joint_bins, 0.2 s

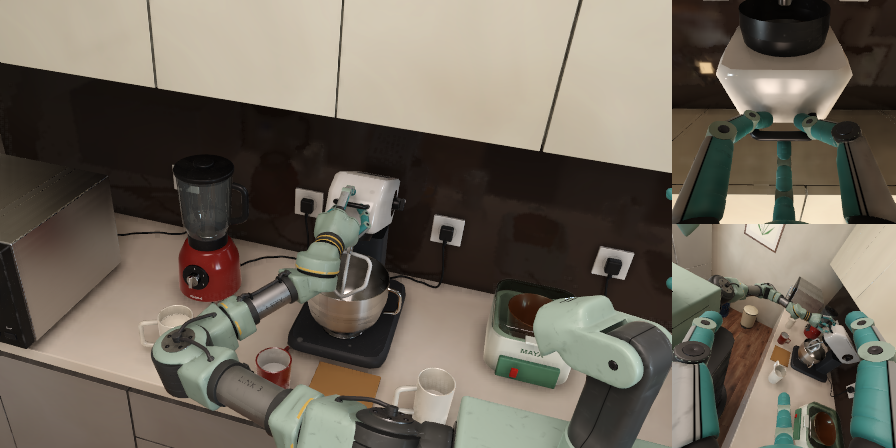R joints 87 35 -10 110 -87 106 -114, 323 -116 608, -6 95 -30, 100 4 -5, 142, tips 0 -82 147, 71 41 147, -71 41 147. L joints 56 72 -49 113 10 -43 30, 639 418 409, 100 0 9, 5 86 -50, 29, tips 0 22 147, 21 -11 147, -19 -11 146. Torso joints 473. Camera -455 176 1031, 83 21 -52, 28 -96 6

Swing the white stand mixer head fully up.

127 128 128 129 128 128 128 255 128 128 128 128 128 128 128 128 128 163 117 110 107 165 129 97 54 128 128 128 127 128 128 128 128 128 129
